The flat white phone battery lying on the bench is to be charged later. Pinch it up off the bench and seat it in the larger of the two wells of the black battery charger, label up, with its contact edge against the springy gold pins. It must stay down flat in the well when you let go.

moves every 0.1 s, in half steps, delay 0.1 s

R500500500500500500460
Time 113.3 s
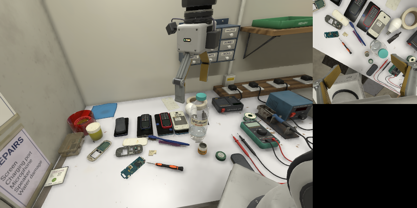C533 R525551346500600500561500579144

R488500497500502500460
R471500493502504501460
R441502487502508504500
R417502480506512506460
R390506474506518509470
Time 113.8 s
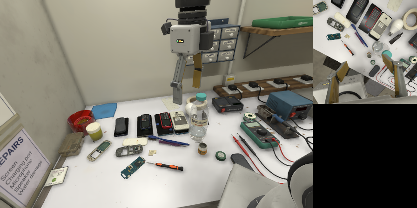C533 R519552344499600501563500578104

R374510469508522510500
R362518468509526511500
R359524466509526511500
R358532468510526514500
R361538467510526514500
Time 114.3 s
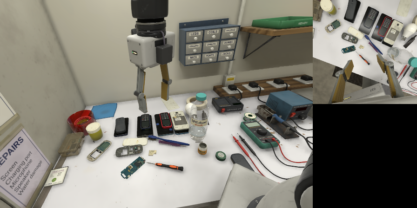C533 R493555338495600508575498566074

R362544468511526512500
R365550468511526512500
R365554468512526511500
R367558469512524511500
R367560469512524511500
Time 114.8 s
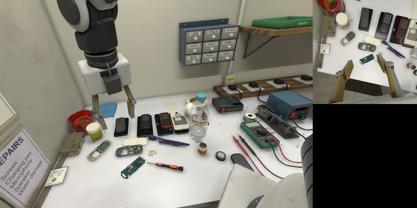C533 R464564332491598518586499551074

R369562470512524511500
R370566471512526508500
R372568472512526508500
R376576473513526506500
R381582473514526507500
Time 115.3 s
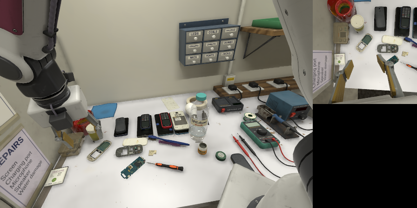C533 R438578326491595528594499534074

R393586477513522506500
R410586480510516507500
R432582486507510504500
R452574489
R468560493
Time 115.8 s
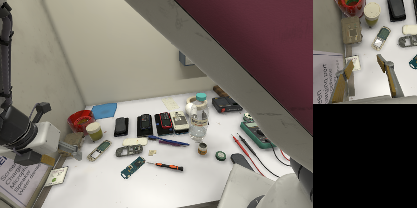C533 R419593322493593536598499521074

R481544497
R489528498
hold
R497506501
hold
